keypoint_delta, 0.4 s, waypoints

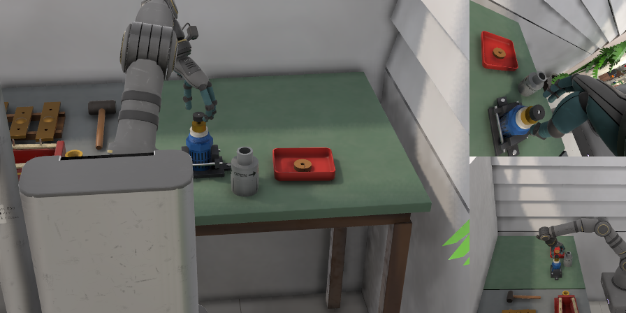R -80 786 1429, 0 100 0, 64 0 -77, 49, tips 10 9 105, 20 71 105, 6 71 106. Base. Camera 935, 0 53 85, 100 1 0

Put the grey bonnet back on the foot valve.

R541476468445499436555499563t503485500i500515500m500515499 B500500500
